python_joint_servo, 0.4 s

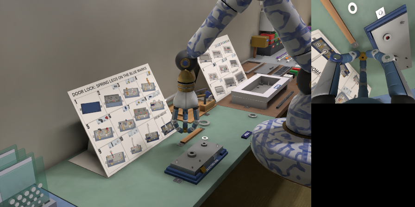R joints -9 27 4 117 -3 36 -97, 458 83 902, 1 0 -100, -37 93 -1, 16, tips 0 -16 146, 13 7 146, -14 8 146. Torso joints 549. Base. Camera 71 1113 1426, 41 -84 -36, -90 -43 -2
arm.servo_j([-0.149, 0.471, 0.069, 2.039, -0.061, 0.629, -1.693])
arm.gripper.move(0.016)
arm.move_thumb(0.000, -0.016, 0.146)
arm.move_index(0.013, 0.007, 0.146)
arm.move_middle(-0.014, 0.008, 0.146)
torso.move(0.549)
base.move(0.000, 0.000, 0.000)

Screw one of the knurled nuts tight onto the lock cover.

arm.servo_j([-0.180, 0.495, 0.301, 1.995, -0.231, 0.675, -2.149])
arm.gripper.move(0.001)
arm.move_thumb(0.000, -0.007, 0.141)
arm.move_index(0.001, 0.001, 0.140)
arm.move_middle(-0.002, 0.000, 0.139)
